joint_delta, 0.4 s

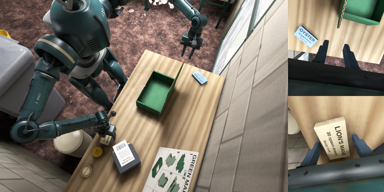R joints 58 78 -98 122 52 -69 -44, 301 -375 817, 4 -19 -98, 99 16 1, 76. L joints 88 44 -90 80 101 -80 -56, 541 221 1006, 0 -26 -97, -100 1 0, 36. Torso joints 445. Base. Camera 586 -478 1783, -19 40 -90, 91 42 0

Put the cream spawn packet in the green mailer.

R499500500500500500500498 B500500500
